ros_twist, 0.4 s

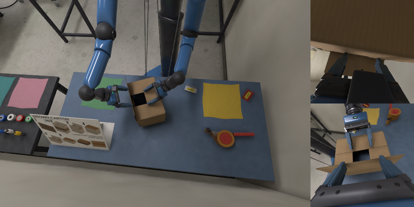R 560 60 289, -48 50 -72, 72 69 0, 94. L 483 138 211, 58 -60 -55, 72 70 0, 81. Base. Camera 755 391 1067, -28 -21 -94, -47 88 -6

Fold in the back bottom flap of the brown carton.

right_twist: {linear: {x: -0.016, y: 0.016, z: -0.007}, angular: {x: 0.00, y: 0.00, z: 0.00}}
right_gripper: {position: 0.094}
left_twist: {linear: {x: 0.001, y: -0.001, z: -0.003}, angular: {x: 0.00, y: 0.00, z: 0.00}}
left_gripper: {position: 0.081}
cmd_vel: {linear: {x: 0.000, y: 0.000}, angular: {z: 0.000}}
